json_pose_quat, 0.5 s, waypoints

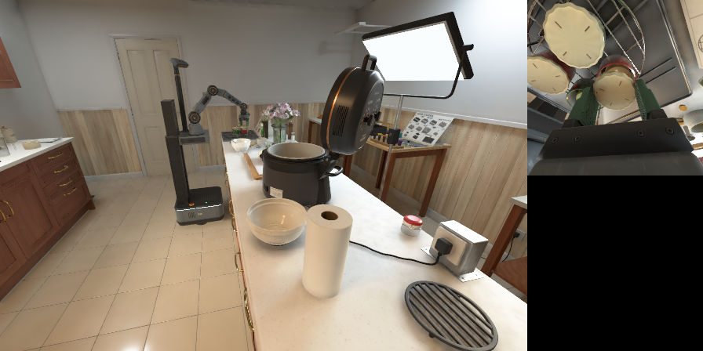R 557 34 117, 0 0 -100, 87 -49 0, 60. Base. Camera 204 -2320 545, 21 89 -40, 97 -24 -1
{"arm": {"position": [0.557, 0.034, 0.117], "rotation": [0.001, 0.864, 0.504, 0.001], "gripper": 0.060}, "base": [0.000, 0.000, 0.000]}

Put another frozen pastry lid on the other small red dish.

{"arm": {"position": [0.558, 0.033, 0.102], "gripper": 0.058}}
